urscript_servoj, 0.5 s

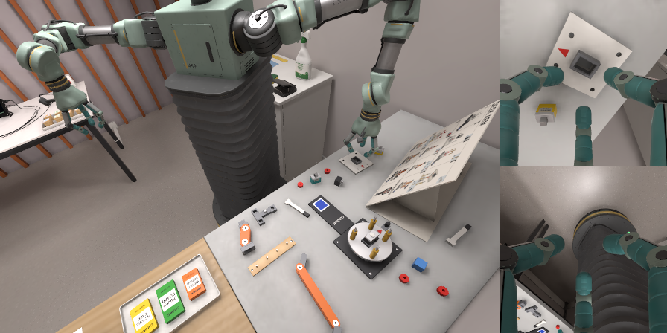R joints 105 67 -100 121 -119 110 18, 397 -335 314, 0 0 -100, -100 0 0, 44, tips 0 -30 146, 26 15 146, -26 15 146. L joints 58 121 -134 117 -126 23 -62, -26 552 77, 1 0 -100, 41 -91 0, 46, tips 0 31 147, 27 -15 147, -27 -16 146. Torso joints 442. Base. Camera 708 543 725, -56 -40 -72, -45 88 -14
servoj([1.8336, 1.1676, -1.7445, 2.1114, -2.0694, 1.9171, 0.3198]) # right
rq_move(176) # right
set_thumb([0.000, -0.030, 0.146]) # right
set_index([0.026, 0.015, 0.146]) # right
set_middle([-0.026, 0.015, 0.146]) # right
servoj([1.0193, 2.1188, -2.3333, 2.0483, -2.1986, 0.4082, -1.0820]) # left
rq_move(172) # left
set_thumb([0.000, 0.031, 0.147]) # left
set_index([0.027, -0.015, 0.147]) # left
set_middle([-0.027, -0.016, 0.146]) # left
set_torso([0.442])
set_base([0.000, 0.000, 0.0000])

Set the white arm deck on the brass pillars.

set_thumb([0.000, -0.031, 0.146]) # right
servoj([1.1786, 2.0736, -2.4825, 1.9889, -2.2945, 0.4260, -1.0129]) # left
set_base([0.000, 0.000, -0.0004])
